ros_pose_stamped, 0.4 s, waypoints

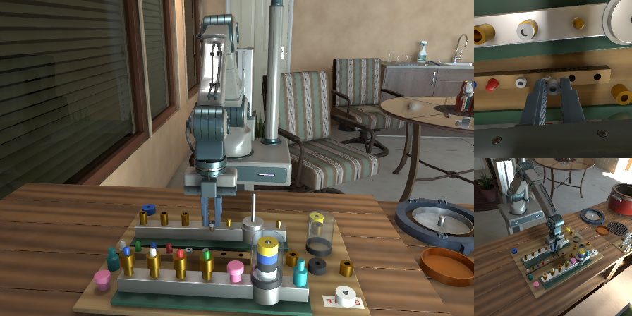R 643 6 903, 1 0 -100, -3 100 0, 15. Base. Camera 1330 114 1308, -94 -7 -34, -8 100 0
pose: {position: {x: 0.6425, y: 0.0056, z: 0.9032}, orientation: {x: -0.016, y: 1.000, z: 0.000, w: 0.007}}
gripper: {position: 0.0152}
base: {forward: 0.0000, left: 0.0000, turn_left: 0.000}

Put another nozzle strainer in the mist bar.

pose: {position: {x: 0.5983, y: -0.0510, z: 0.9290}, orientation: {x: -0.016, y: 1.000, z: 0.000, w: 0.006}}
gripper: {position: 0.0121}
base: {forward: 0.0001, left: 0.0000, turn_left: 0.000}
